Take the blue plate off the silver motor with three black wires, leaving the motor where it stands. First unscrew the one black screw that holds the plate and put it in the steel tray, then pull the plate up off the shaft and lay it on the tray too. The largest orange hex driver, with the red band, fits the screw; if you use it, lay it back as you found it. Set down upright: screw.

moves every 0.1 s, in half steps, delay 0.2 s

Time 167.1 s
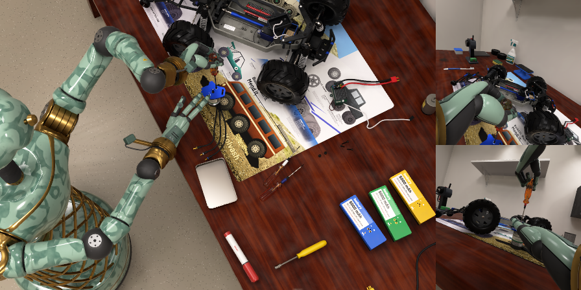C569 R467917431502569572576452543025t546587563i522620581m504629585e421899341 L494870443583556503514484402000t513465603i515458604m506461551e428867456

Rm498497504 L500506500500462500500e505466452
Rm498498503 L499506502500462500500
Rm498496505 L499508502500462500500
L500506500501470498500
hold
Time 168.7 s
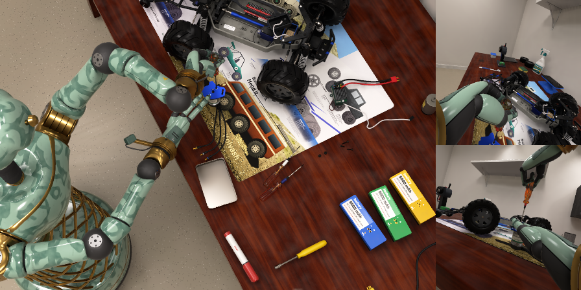C569 R467917430502569573576452543024t546587563i522620581m504629586e421899342 L494870444576556533549485414000t513465603i515458604m506461551e430855439

L496500499500538500500t502475486i504519489e482518549
L497500497500538500500t501480490i503514493
L499500498500536500500t501479489i503515492
L499500498500536500500t502476487i503518490e492534543
Rm498498503 L499502498500538500500t502478489i503515492e498546545
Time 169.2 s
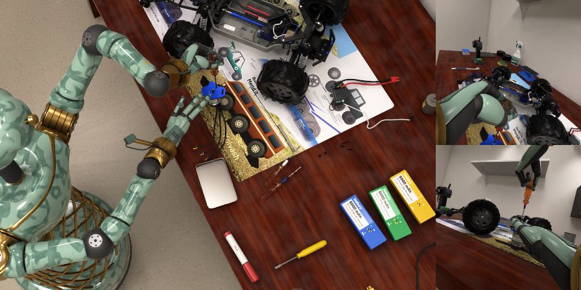C569 R467916431502569573576452543024t546587563i522620581m504628586e421899341 L494870443583556501511485402000t512466603i514458603m506461552e422859454

L498502499500538500500t502480491i503513494e501550540
Rm497498502 L498500499500536500500t502477489i502516492e503552534
Rm498497503 L499500498500536500500t503474486i504519489
L499500498500536500500t504472484i505522487e499546525
Rm498498502 L497500497500536500500
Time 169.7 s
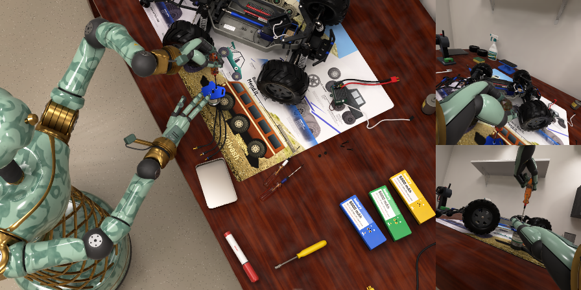C569 R467917431502569573576452543025t546587563i522620581m504629586e421899341 L494870442579556474479485403000t512465603i515458604m506461552e421870463

L498500499500536500500t503478489i503515493e500540516
L498500499500538500500t503477488i503516492
L496500499500538500500t502480491i502513494
Rm497498502 L497500497500536500500t502477488i503517491
L499500498500536500500t502478489i502515492
